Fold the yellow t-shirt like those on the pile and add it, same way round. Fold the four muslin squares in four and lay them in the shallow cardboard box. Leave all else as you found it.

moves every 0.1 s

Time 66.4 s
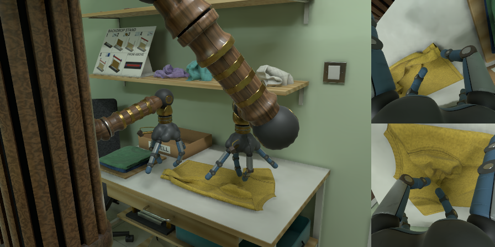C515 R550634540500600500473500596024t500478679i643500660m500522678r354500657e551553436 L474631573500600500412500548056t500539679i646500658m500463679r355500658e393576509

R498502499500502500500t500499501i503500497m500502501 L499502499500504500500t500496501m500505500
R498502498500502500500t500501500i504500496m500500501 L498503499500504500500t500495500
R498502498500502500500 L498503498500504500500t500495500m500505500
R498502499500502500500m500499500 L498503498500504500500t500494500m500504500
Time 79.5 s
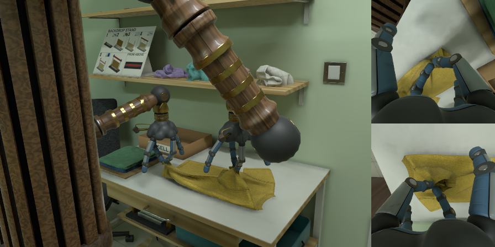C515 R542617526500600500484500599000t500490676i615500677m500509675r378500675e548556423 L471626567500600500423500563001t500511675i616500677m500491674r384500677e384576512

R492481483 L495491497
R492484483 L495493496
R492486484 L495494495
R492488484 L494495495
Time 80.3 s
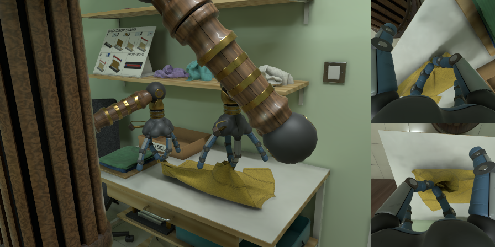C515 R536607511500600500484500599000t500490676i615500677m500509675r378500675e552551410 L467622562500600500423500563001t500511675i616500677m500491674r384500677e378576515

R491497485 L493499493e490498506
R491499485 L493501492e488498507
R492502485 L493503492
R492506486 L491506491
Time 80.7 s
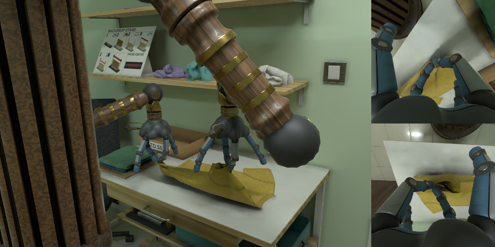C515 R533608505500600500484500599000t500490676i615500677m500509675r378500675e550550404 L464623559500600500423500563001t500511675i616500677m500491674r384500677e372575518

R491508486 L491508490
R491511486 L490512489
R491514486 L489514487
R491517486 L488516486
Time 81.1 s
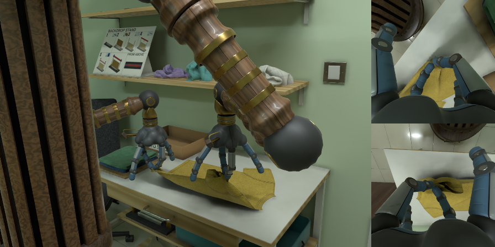C515 R529614498500600500484500599000t500490676i615500677m500509675r378500675e549549397 L460629553500600500423500563001t500511675i616500677m500491674r384500677e364573520

R491518487 L488518487
R492518488 L489518488
R493517490 L490516489
R494514492 L491512491
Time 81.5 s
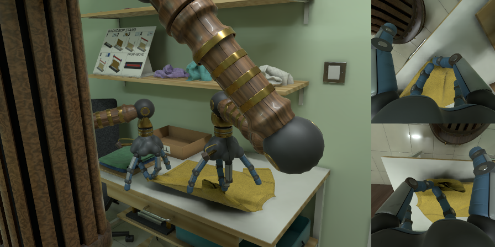C515 R526622494500600500484500599000t500490676i615500677m500509675r378500675e548549392 L456637548500600500423500563001t500511675i616500677m500491674r384500677e356571521

R496509495 L494508494
R498504497 L497504497
L499501499
hold
hold
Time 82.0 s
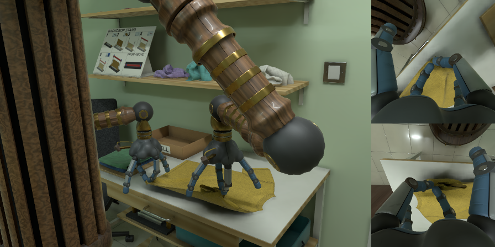C515 R526624493500600500484500599000t500490676i615500677m500509675r378500675e547548391 L455638547500600500423500563001t500511675i616500677m500491674r384500677e354570521

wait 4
R499499500 L499499500
R501495503 L500496503
R503490506 L502492506
R506486510e500504509 L505489510
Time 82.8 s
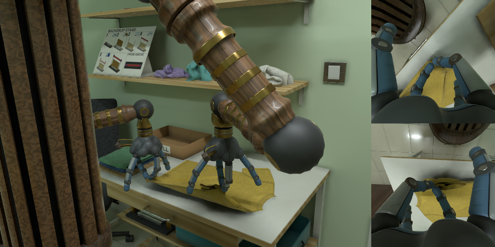C515 R527621495500600500483500599000t500490676i615500677m500509675r378500675e548548392 L456636549500600500423500563001t500511675i616500677m500491674r384500677e355571521

R508484513 L506486512
R509484513 L507486513e513503500
R509486513 L506487512
R508489513 L506490511
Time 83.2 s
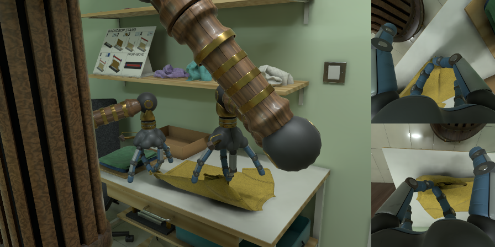C515 R531615501500600500484500599000t500490676i615500677m500509675r378500675e549550398 L459630555500600500423500563001t500511675i616500677m500491674r384500677e361572521

R507491514 L505492510
R508494513 L504495509
R509497513 L504498508
R508500513 L504499507
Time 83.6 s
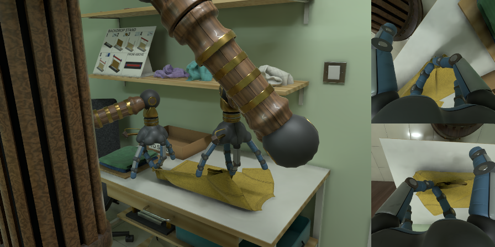C515 R535613507500600499484500599000t500490676i615500677m500509675r378500675e550551404 L462629559500600500423500563001t500511675i616500677m500491674r384500677e366573519

R508502513 L505499507
R508503513 L504500506
R508504513 L504501506
R508506513 L504501506
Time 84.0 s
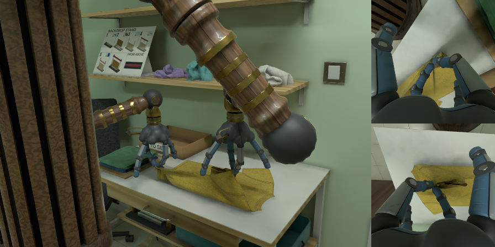C515 R539615513499600499483500599000t500490676i615500677m500509675r378500675e551551410 L464629562500600500423500563001t500511675i616500677m500491674r384500677e371574518

R508507513 L504501506
R507509512 L503502506
R508510512 L503502505
R508512512 L503503505
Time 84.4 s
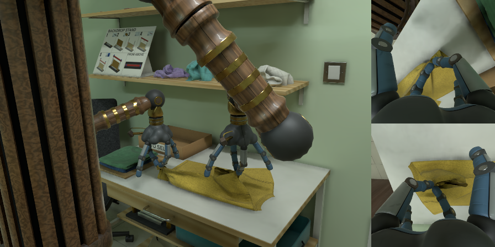C515 R543619519499600499483501599000t500490676i615500677m500509675r378500675e552552415 L466630565500600500423500563001t500511675i616500677m500491674r384500677e374575516

R508514512 L503504505
R507516512 L502506504
R507518512 L502507503
R507520512 L501508503
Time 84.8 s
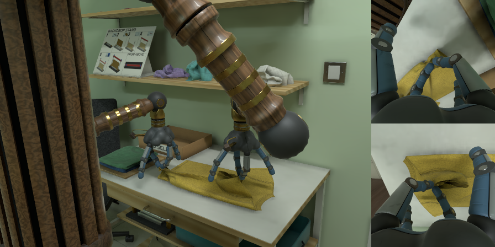C515 R547628525499600499484501599000t500490676i615500677m500509675r378500675e551553421 L467633567500600500423500563001t500511675i616500677m500491674r384500677e377575515

R507522512 L501509503
R506522511 L501509502
R506520509 L500508501
R504515506 L499506500
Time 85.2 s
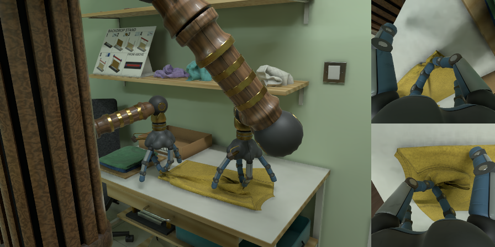C515 R550637530499600499483501599000t500490676i615500677m500509675r378500675e550554426 L468637568500600500423500563001t500511676i616500677m500491674r384500677e379576515

R502510504 L499505500
R501505502
hold
hold
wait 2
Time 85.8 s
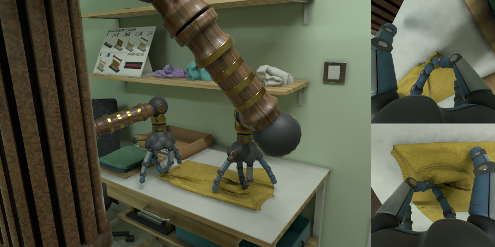C515 R551639531500600500484500599000t500490676i615500677m500509675r378500675e550554428 L468638568500600500423500563001t500511676i616500677m500491674r384500677e378576515

hold
R497494496 L499497499
R494488492 L498494497
R492482488 L496491496e495500504
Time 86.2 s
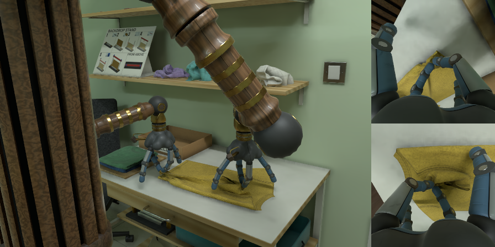C515 R549636528500600500484500599000t500490676i615500677m500509675r378500675e550554425 L468637567500600500423500563001t500511675i616500677m500491674r384500677e378575515

R490480485 L495489495
R489480484 L495490495
R488482484 L495492494
R489484484 L495494494
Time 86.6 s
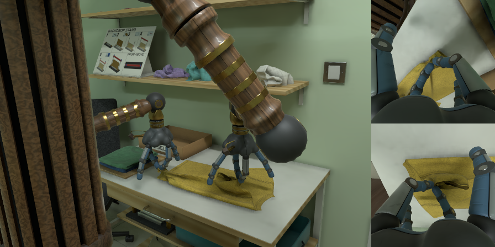C515 R545628521500600500484500599000t500490676i615500677m500509675r378500675e550554418 L466633565500600500423500563001t500511675i616500677m500491674r384500677e374575517

R489485484 L494494494
R489487483 L494495494
R489489484 L494496493
R488491484 L494497493
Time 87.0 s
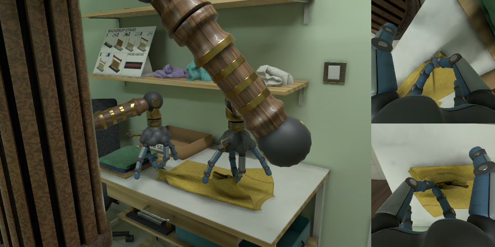C515 R540622514500600500484500599000t500490676i615500677m500509675r378500675e549553411 L464631562500600500423500563001t500511675i616500677m500491674r384500677e370574518

R488492484 L494498493
R488494484 L494498493
R488496483 L494498493
R488498483 L494500492
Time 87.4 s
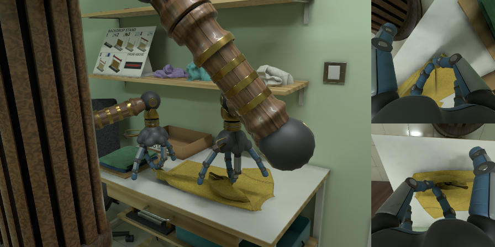C515 R535620507500600500484500599000t500490676i615500677m500509675r378500675e548552404 L462630559500600500423500563001t500511675i616500677m500491674r384500677e366574519

R487499483 L493501491
R487502483 L493502491
R487504483 L493505491
R487506483 L492507490
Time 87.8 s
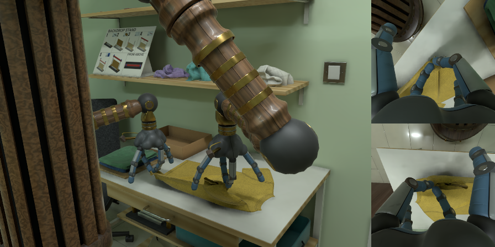C515 R530622499500600500484500599000t500490676i615500677m500509675r378500675e547551397 L459632555500600500423500563001t500511675i616500677m500491674r384500677e362572520

R486508482 L492509490
R486510482 L492511490
R486511483 L492511489
R487511483e504492489 L492511490e489496505
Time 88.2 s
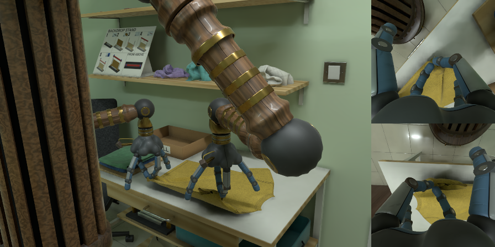C515 R524627491500600500484500599000t500490676i615500677m500509675r378500675e546549391 L456637550500600500423500563001t500511675i616500677m500491674r384500677e356571521

R488512484e512487492 L493511490
R489513485e509489493 L494511491
R489513485 L494510492
R491512487 L495509493
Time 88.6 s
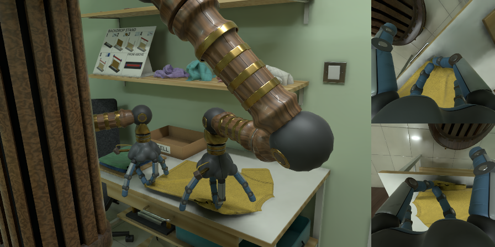C515 R520633484500600500484500599000t500490676i615500677m500509675r378500675e549545387 L454642546500600500423500563001t500511675i616500677m500491674r384500677e353569522

R492511489e506494497 L496508495
R494509492e512491502 L497506496
R496506495e511492503 L498504498
Re506496502
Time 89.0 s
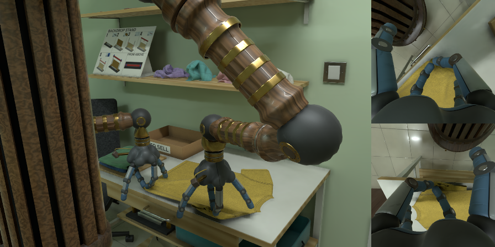C515 R518636481500600500483500599000t500490676i615500677m500509675r378500675e552542387 L453644545500600500423500563001t500511675i616500677m500491674r384500677e351569522

R499500499
hold
hold
L499500499
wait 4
L499500500
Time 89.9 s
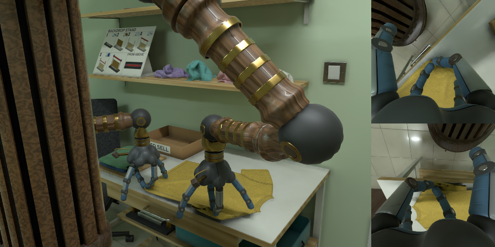C515 R518636481500600500484500599000t500490676i615500677m500509675r378500675e553541387 L453644545500600500423500563001t500511675i616500677m500491674r384500677e351569522

L499501500
hold
L499500499t500496498m500506497
L499500499t500498499m500503499
Lt500499499m500502499
Lt500501500i508500496m500499501r492500496
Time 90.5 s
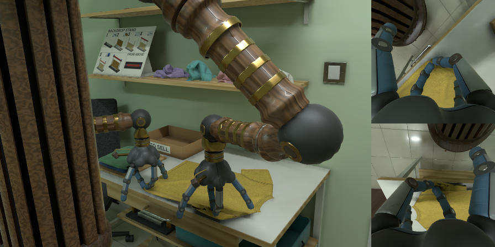C515 R518636481500600500484500599000t500490676i615500677m500509675r378500675e553541387 L453645545500600500423500563001t500512676i616500677m500491674r384500677e351569522

Lt500505502i520500489m500493503r483500491
Lt500507503i522500487m500490505r472500482
Lt500507503i520500487m500490504
Lt500505501i513500490m500493502r488500491
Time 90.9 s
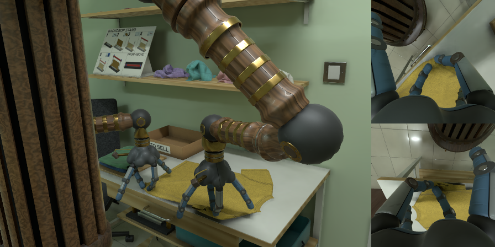C515 R518636481500600500484500599000t500490676i615500677m500509675r378500675e553541387 L453645545500600500423500563017t500519679i641500662m500482678r357500660e351569522

Lt500504501r495500495
Lr498500498
Lt500504500m500497500r497500497
Lt500505500i501500499m500497500r495500496
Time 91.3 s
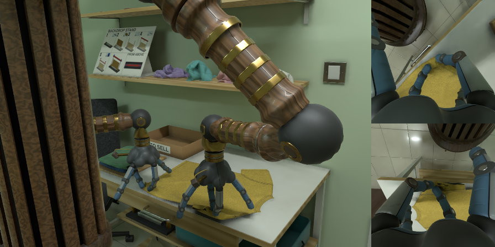C515 R518636481500600500484500599000t500490676i615500677m500509675r378500675e553541387 L453645545500600500423500563024t500523679i645500658m500479678r357500660e351569522

hold
Lr498500498
Lt500504501m500496501
hold
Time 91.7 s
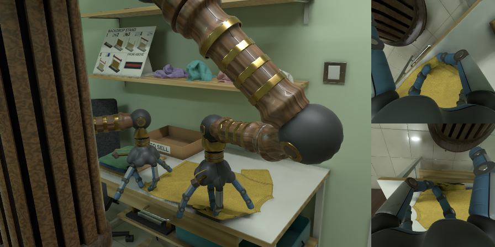C515 R518636481500600500484500599000t500490676i615500677m500509675r378500675e553541387 L453645545500600500423500563031t500527679i646500657m500476678r354500658e351569522

Lt500505500m500495500
Lm500495500
L499499500
L499493500
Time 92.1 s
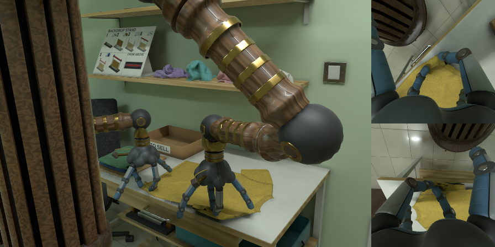C515 R518636481500600500484500599000t500490676i615500677m500509675r378500675e553541387 L453644545500600500423500563039t500531679i646500657m500472678r354500658e351569522

L499488500t500498499i499500501m500503499
L499488499500498500500t500493497i496500504m500510496r505500504
L499492499500494500500t500492497i493500506m500511495r507500506
L499495500500490500500t500501502i501500499m500498502r499500499
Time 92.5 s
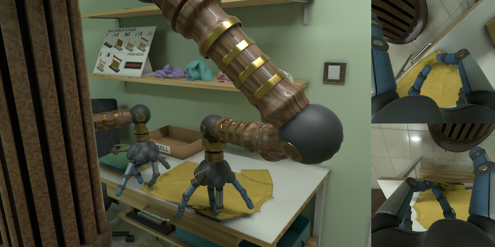C515 R518636481500600500484500599000t500490676i615500677m500509675r378500675e553541387 L453640545500600500419500558024t500524676i640500663m500480675r359500662e351569521

L499498500500488500500t500503502m500496502
L499499500500487500500t500498499i503500497m500503499r501500500
L498498500500486500500t500499501i504500496m500498502r498500498
L498498500500486500500t500499500i503500498m500501500r499500499
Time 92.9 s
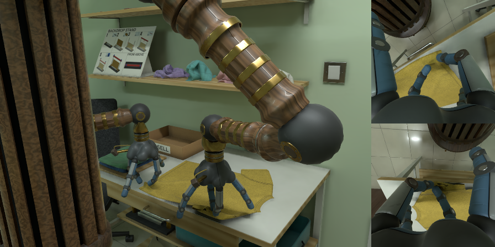C515 R518636481500600500484500599000t500490676i615500677m500509675r378500675e553541387 L453639545500600500408500540029t500525678i641500662m500477677r357500659e352570518

L499499499500486500500t500501501i505500495m500495502r496500497
L499499499500486500500m500497501
L498499500500487500500t500501501m500498501
L498499500500487500500t500498499i499500501m500504498r502500502e501501497
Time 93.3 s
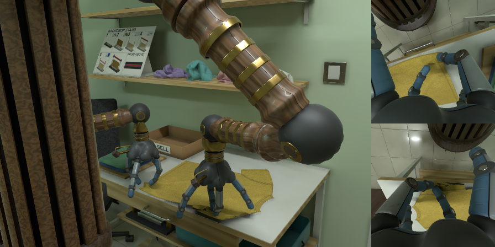C515 R518636481500600500484500599000t500490676i615500677m500509675r378500675e553541387 L452639545500600500402500520032t500526679i646500657m500474678r353500657e352571515

L498499500500486500500t500499500i501500500m500500501r501500501
L498499500500486500500m500499501
L498499500500487500500t500500501m500499501
L498500500500488500500
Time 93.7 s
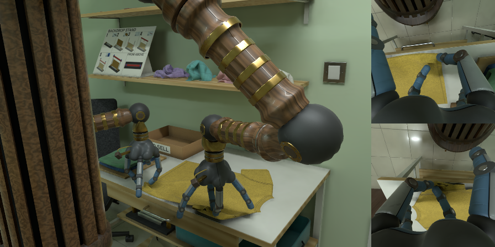C515 R518636481500600500484500599000t500490676i615500677m500509675r378500675e553541387 L452639545500600500400500498030t500525679i646500657m500475679r355500658e353571513

L498500499500490500500
L498499499500492500500
L499499500500495500500
L499500500500498500500
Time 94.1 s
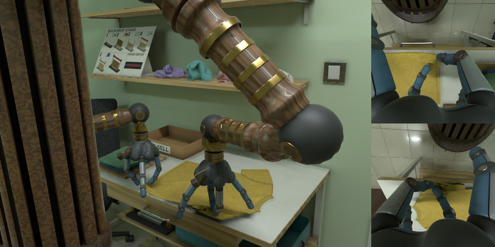C515 R518636481500600500484500599000t500490676i615500677m500509675r378500675e553541387 L452639545500600500401500488030t500525679i646500657m500475679r355500658e353571511

hold
hold
L500501500
L500502500
L500504500
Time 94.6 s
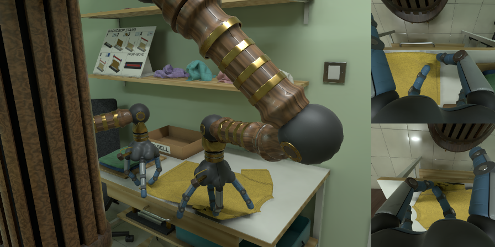C515 R518636481500600500484500599000t500490676i615500677m500509675r378500675e553541387 L452640545500600500401500488030t500525679i646500657m500475679r355500658e353571511

L500506500
L500506500
L500505500
L501505501
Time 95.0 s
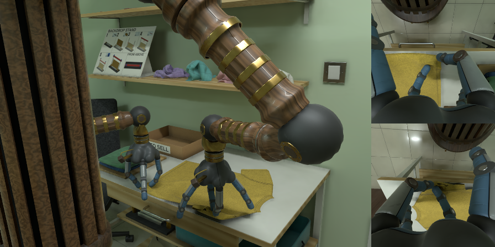C515 R518636481500600500484500599000t500490676i615500677m500509675r378500675e553541387 L452642545500600500401500488030t500525679i646500657m500475679r355500658e354572511

L501505501
L500503500
L499502500
hold
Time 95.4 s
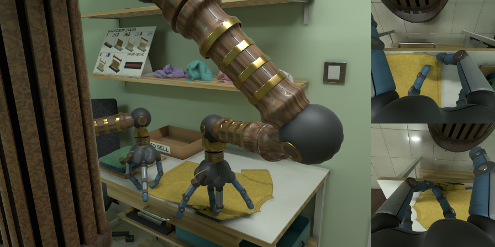C515 R518636481500600500484500599000t500490676i615500677m500509675r378500675e553541387 L453644545500600500401500488030t500525679i646500657m500475679r355500658e355572511

hold
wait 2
L499501499
L499502499
L499502500
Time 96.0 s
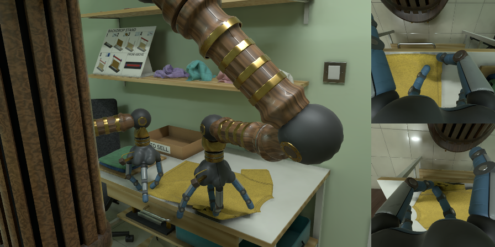C515 R518636481500600500484500599000t500490676i615500677m500509675r378500675e553541387 L453645545500600500401500488030t500525679i646500657m500475679r355500658e355572511

L499502500
L499502500
hold
Lm500499501
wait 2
Lt500498499m500502499
L498502500t500494497i497500503m500507496r503500502
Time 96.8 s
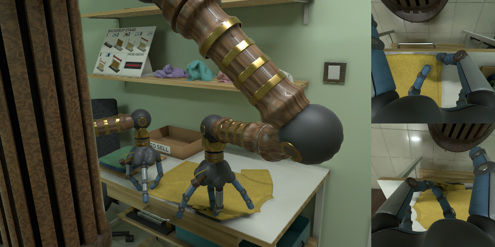C515 R518637481500600500484500599000t500490676i615500677m500509675r378500675e553541387 L453645545500600500401500488027t500524678i646500657m500477678r355500658e355572511

Lt500491496i493500506m500513494r507500506
Lt500491496i492500507m500512494r508500506
Lt500494497i492500506m500509496r508500506
L499501500t500497499i492500506m500503499r508500506
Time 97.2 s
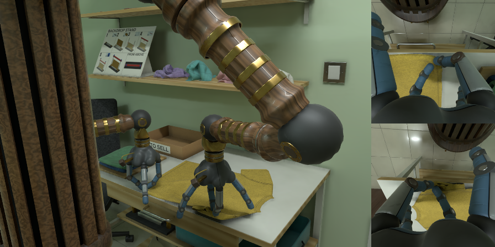C515 R518636481500600500484500599000t500490676i615500677m500509675r378500675e553541387 L453646545500600500401500488004t500514674i637500665m500490672r364500665e355572511

Lt500501501i492500506m500499502r508500505
L500502499t500503502i492500505m500496503r508500505
Lt500504502i494500504m500495503r508500505
L499502500t500504503i498500501m500495503r508500504
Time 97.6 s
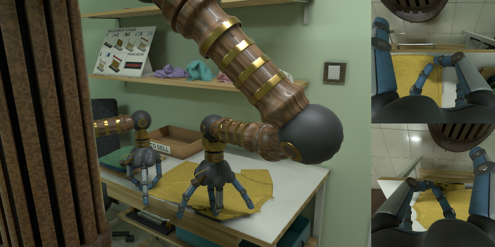C515 R518636481500600500484500599000t500490676i615500677m500509675r378500675e553541387 L453646545500600500401500488008t500514674i628500671m500487674r374500672e355572511

Lt500505503m500494503r502500501
Li503500498r495500497
Lt500503502i502500498m500497502
L498502500t500502502i500500499m500499501r498500499
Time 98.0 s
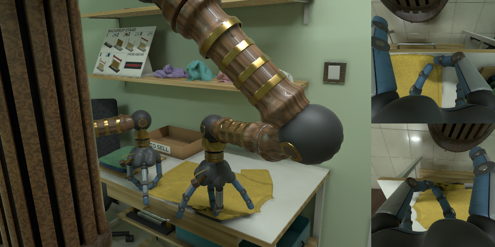C515 R518637481500600500484500599000t500490676i615500677m500509675r378500675e553541387 L453646545500600500401500488009t500515675i630500670m500486675r371500670e355572511

Lt500499500i498500501m500503499r502500501
Lt500495498i494500504m500509495r505500503
Li492500505r508500504
Li492500504r508500504
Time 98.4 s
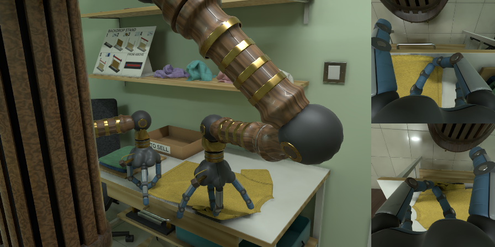C515 R518636481500600500484500599000t500490676i615500677m500509675r378500675e553541387 L453646545500600500401500488000t500511673i623500674m500492672r378500674e355572511

Lm500504498r507500503
Lt500498499i495500502r505500502
L499502500i496500502r503500502
hold
Li498500501
hold
L499501500
Lr501500500
Li499500500
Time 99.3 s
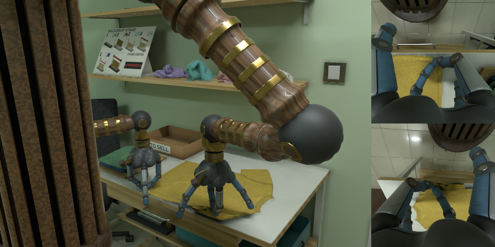C515 R518636481500600500484500599000t500490676i615500677m500509675r378500675e553541387 L453647545500600500401500488000t500510673i615500677m500492672r383500676e355572511

L499502500
hold
Lt500498500
Lr501500501
hold
Lt500498499m500505497
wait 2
R501496503 L499498500500498499500
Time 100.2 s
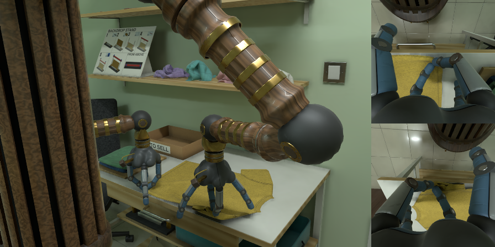C515 R518636481500600500484500599000t500490676i615500677m500509675r378500675e553541387 L453646545500600500401500487000t500510673i615500677m500492672r384500677e355572511

R503493507 L499495500500497499500
R505490510 L499491501500496500500m500505498
R507489512 L500487501500495500500
R507491512 L500488501499493500500t500497499
